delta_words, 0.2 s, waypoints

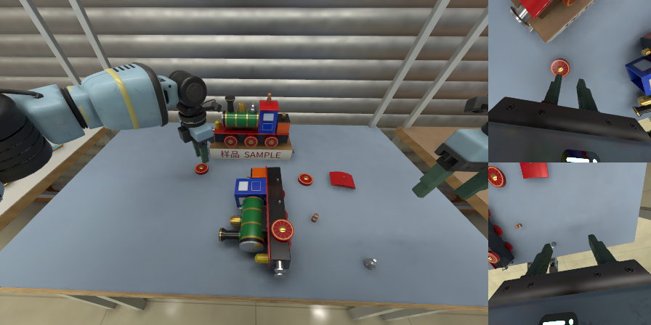R 375 263 202, -1 100 0, 100 1 -4, 70. L -133 363 416, 0 100 -1, 62 -1 -78, 30. Base. Camera 443, 0 69 73, 100 0 0

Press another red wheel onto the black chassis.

R right 0 tipaway 0 open 1 L left 12 down 23 away 16 ccw 3 tipleft 1 B500500500
